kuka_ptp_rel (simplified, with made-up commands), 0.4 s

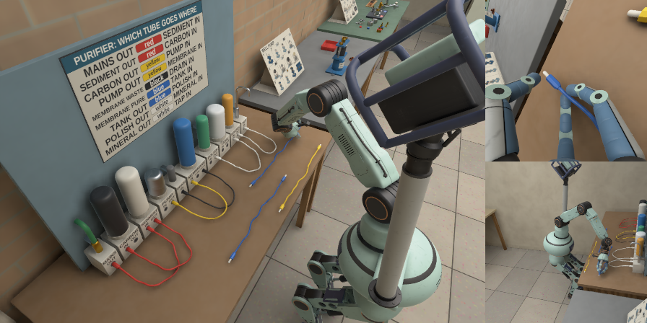R joints 27 42 91 -70 42 -59, 442 -440 835, -7 -74 -67, -1 68 -74, 31, tips 0 -52 146, 9 4 146, -8 4 147. Torso joints 204. Base. Camera 48 754 1766, 37 -63 -68, -86 -51 0

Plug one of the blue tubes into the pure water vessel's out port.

PTP_REL {A1 -2.59, A2 1.73, A3 4.91, A4 -19.36, A5 7.16, A6 20.54}
GRIP(27.1)
